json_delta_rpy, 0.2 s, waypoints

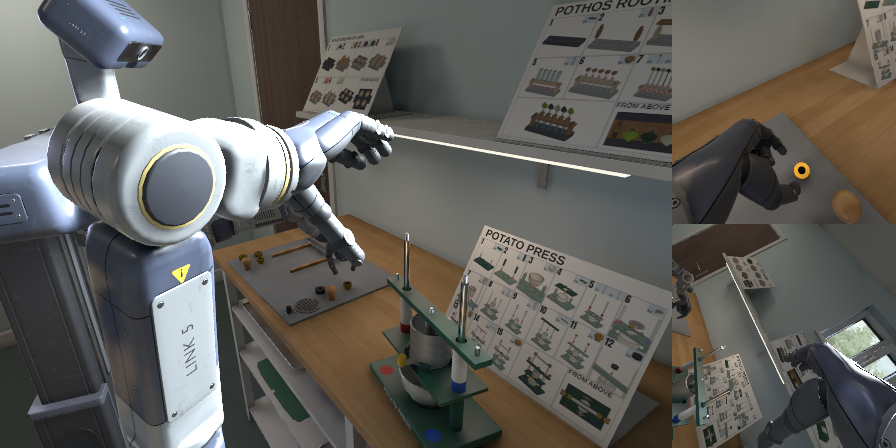R 321 -359 539, 67 23 -71, 36 73 58, 96, tips 15 -12 123, 21 106 124, 4 106 125, -13 107 122, -28 104 102. L 514 374 70, 2 -41 -91, -100 -5 0, 27, tips 15 -18 124, 15 -75 125, 6 -44 74, -10 -40 66, -21 -39 59. Base. Camera 192 -739 675, 25 90 -37, 96 -28 -6

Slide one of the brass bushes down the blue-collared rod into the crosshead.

{"left": {"grip": 0.21, "thumb": {"thumb_x": 0.5, "thumb_y": -3.3, "thumb_z": 0.0}, "index": {"index_x": -0.1, "index_y": 3.7, "index_z": -0.5}, "middle": {"middle_x": 0.0, "middle_y": -0.1, "middle_z": 0.0}, "ring": {"ring_x": -0.1, "ring_y": -0.2, "ring_z": -0.4}, "little": {"little_x": 0.3, "little_y": 0.0, "little_z": 0.0}}, "base": {"forward": -0.1, "left": 0.0, "turn_left": 0.0}}
